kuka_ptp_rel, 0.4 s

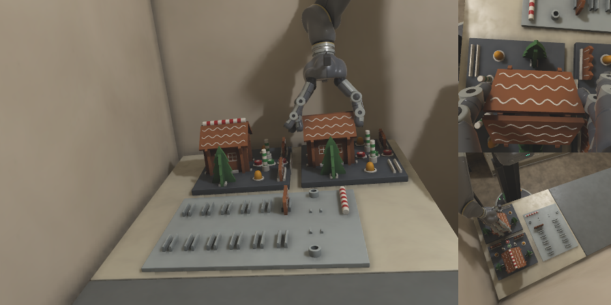R joints 59 46 18 96 -9 64 -61, 485 -296 131, 6 41 -91, 99 -11 1, 127, tips 0 -76 176, 30 102 174, 0 74 179, -30 95 176. Torso joints 883. Base. Camera 650 856 446, 9 -95 -30, -99 -5 -13

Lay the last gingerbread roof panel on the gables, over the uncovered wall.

GRIP(133.0)
SET_thumb({thumb_x 0.0, thumb_y -14.7, thumb_z -1.7})
SET_index({index_x 0.0, index_y -6.2, index_z 4.1})
SET_middle({middle_x 0.0, middle_y 19.3, middle_z -2.1})
